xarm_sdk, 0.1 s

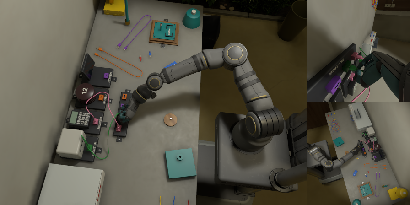R 596 -30 52, 77 0 -64, 0 100 1, 0, tips 14 33 89, 16 45 91, 5 38 53. Base. Camera 437 384 1047, 2 -44 -90, -99 -12 4
arm.set_servo_cartesian([595.9, -30.0, 51.7, 179.3, 50.2, 179.4])
arm.set_gripper_position(0)
arm.move_thumb(13.8, 33.4, 88.9)
arm.move_index(15.8, 45.4, 90.8)
arm.move_middle(5.3, 37.7, 52.6)
base.move(0.0, 0.0, 0.0)

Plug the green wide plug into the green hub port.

arm.set_servo_cartesian([595.6, -30.9, 52.6, 179.3, 50.3, 179.3])
arm.move_thumb(14.8, 29.4, 90.0)
arm.move_index(15.8, 49.4, 90.8)
arm.move_middle(5.3, 35.7, 59.6)
base.move(0.0, -0.1, 0.0)
